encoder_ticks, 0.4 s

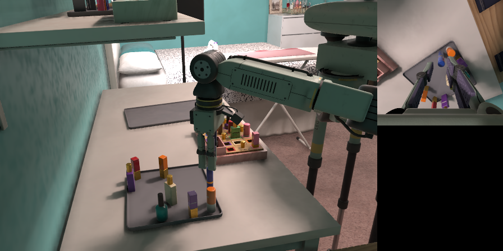R joints -51 106 74 105 -110 -100 -4, 682 -34 942, 0 0 -100, 81 59 0, 31. Torso joints 587. Base. Camera 1073 562 1344, -45 -80 -39, -86 50 -4
1463,3251,2896,3247,799,909,2002,31,587,0,0,2048

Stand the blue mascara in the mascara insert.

1462,3246,2901,3252,810,916,2003,31,587,0,0,2048
